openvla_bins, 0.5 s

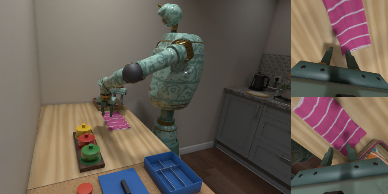R -214 49 1321, -14 99 10, -98 -15 15, 41. L -245 109 1113, -5 88 48, 98 13 -14, 41. Base. Camera 537, 10 -95 -28

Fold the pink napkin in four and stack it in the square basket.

153 140 113 123 194 147 106 116 122 157 123 196 149 105 128 128 128
